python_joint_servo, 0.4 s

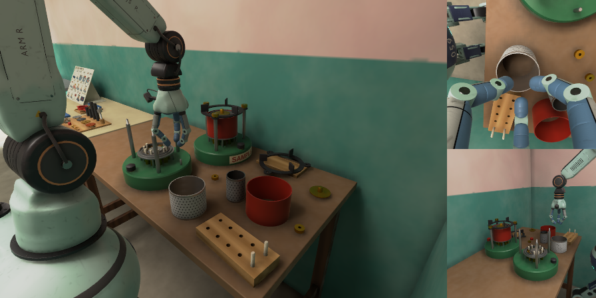R joints 9 -12 134 3 48 24, 268 -41 223, 0 1 -100, 82 -57 -1, 24, tips 0 -20 146, 17 10 146, -17 10 146. Torso joints 239. Base. Camera -246 -485 506, 79 44 -43, 48 -88 -2
arm.servo_j([0.162, -0.203, 2.345, 0.050, 0.840, 0.415])
arm.gripper.move(0.024)
arm.move_thumb(0.000, -0.020, 0.146)
arm.move_index(0.017, 0.010, 0.146)
arm.move_middle(-0.017, 0.010, 0.146)
torso.move(0.239)
base.move(0.000, 0.000, 0.000)

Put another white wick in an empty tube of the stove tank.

arm.servo_j([0.523, -0.167, 2.414, 0.116, 0.757, 0.022])
arm.move_middle(-0.018, 0.010, 0.146)
